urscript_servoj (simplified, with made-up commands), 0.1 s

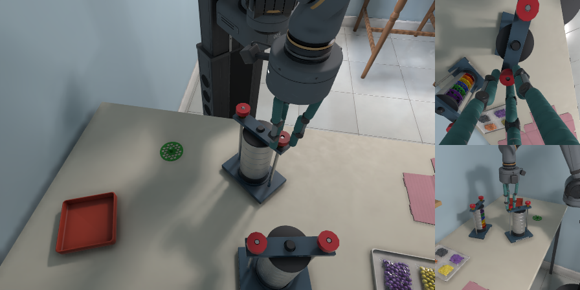R joints 37 -5 14 110 -18 65 -115, 454 -261 226, 0 0 -100, -91 42 0, 29. Torso joints 797. Base. Camera 668 -539 657, -50 30 -81, 54 84 -2
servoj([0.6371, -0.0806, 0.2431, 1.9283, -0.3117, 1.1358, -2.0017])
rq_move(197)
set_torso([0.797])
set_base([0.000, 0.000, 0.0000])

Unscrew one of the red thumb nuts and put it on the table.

servoj([0.7074, -0.1883, 0.2428, 1.9236, -0.3124, 1.1408, -2.4463])
rq_move(215)
set_base([0.000, 0.000, -0.0001])
